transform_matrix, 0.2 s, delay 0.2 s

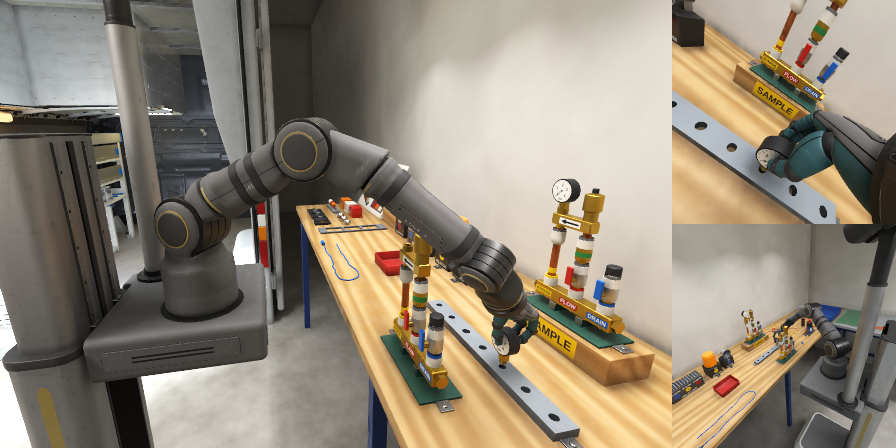R 603 -168 76, 0 26 -97, 100 -1 0, 17, tips 13 25 104, 20 54 105, 5 55 105. Base. Camera 188 -637 447, 20 94 -27, 98 -21 -1
matrix: 0.006 1.000 0.000 0.603 0.967 -0.006 0.256 -0.168 0.256 -0.001 -0.967 0.076; gripper: 0.017; thumb: 0.013 0.025 0.104; index: 0.020 0.054 0.105; middle: 0.005 0.055 0.105
base: 0.000 0.000 0.000

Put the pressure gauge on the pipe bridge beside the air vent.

matrix: 0.010 1.000 0.002 0.589 0.967 -0.010 0.255 -0.156 0.255 -0.001 -0.967 0.177; gripper: 0.002; thumb: 0.015 0.042 0.098; index: 0.019 0.044 0.102; middle: 0.005 0.046 0.102
